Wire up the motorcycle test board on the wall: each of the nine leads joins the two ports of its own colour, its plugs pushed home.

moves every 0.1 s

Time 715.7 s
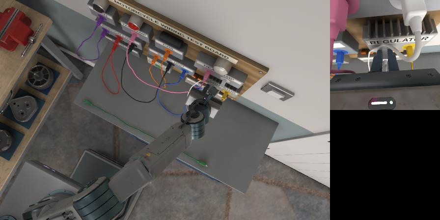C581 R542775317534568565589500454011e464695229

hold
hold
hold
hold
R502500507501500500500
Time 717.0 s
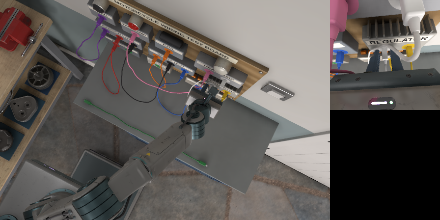C581 R542775317534568565589500454023e463694228

hold
R499500500
R496497495
R493493487
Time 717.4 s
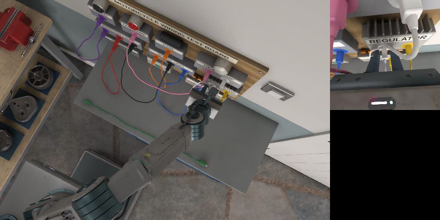C581 R542775316534568565589500454023e462694227

R486491472501498500500
R479492460501496501500
R474495453500491501500
R471497451500486500500e487488458
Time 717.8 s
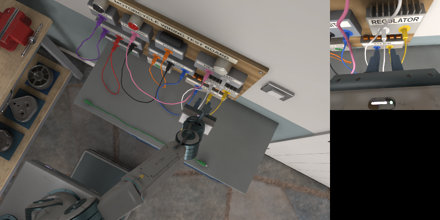C581 R534772301530568567591500459023e457687215

R470499451501483500500e488491459
R469499450501482500500e486492465
R463503455500481501500e485493474
R457508464500480501500
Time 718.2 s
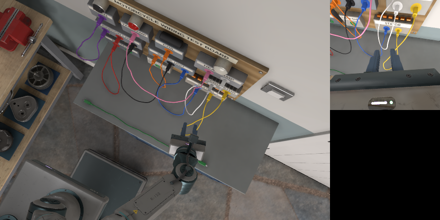C581 R521772280513568572599499483023e451683200

R451514481501480501500
R447520498501480500500
R446524513500480500500
R448525520500481501500e512506501
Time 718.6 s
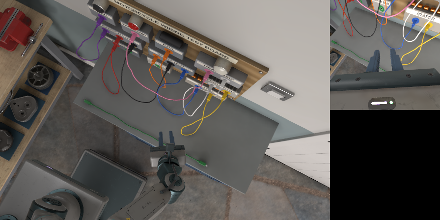C581 R503778276495568574600499508023e449683198

R449524523500481501500e517509502
R451524522500481500500e519510505
R450524523500481500500e520511510
R450525523500481500500e522513513
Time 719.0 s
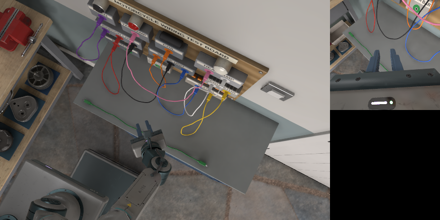C581 R479790287473568568593500538023e457687200

R451525522500481501500e523515516
R452524522500482500500e524517520
R451524522500482500500e523518524
R451524522500481500500e522519529
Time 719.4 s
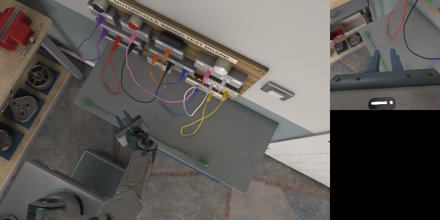C581 R458800296455567559579500561023e466694208

R451524522500481500500e520521534
R452524522500482500500e517521538
R452524521500482500500
R453524521500483500500e504519550
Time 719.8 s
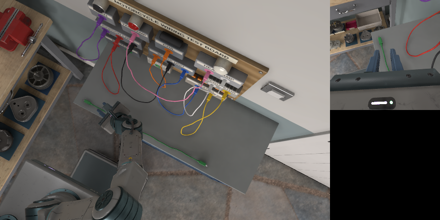C581 R440809304442567547563500578023e473703224

R455524521500486500500e500519548
R459524519500490500500
R471520513500495500500
R484514507
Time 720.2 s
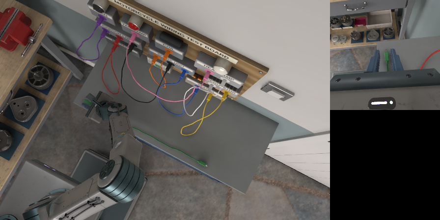C581 R421820313434567535547500588023e474711241

R494507503500500500500
R498502501
R500500500
hold
R500501500
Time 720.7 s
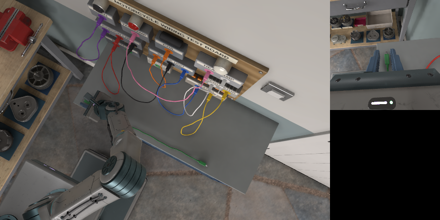C581 R419822314434567535547500588023e474713243

R501505500
R502510500
R503515500
R502518501
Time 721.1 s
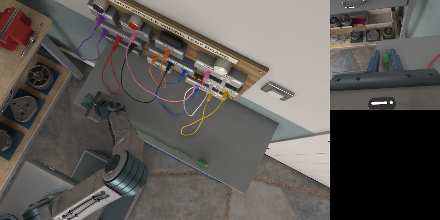C581 R420826314434567535547500588023e476716244

R501516501
R500511500e501507507
R500506499
hold
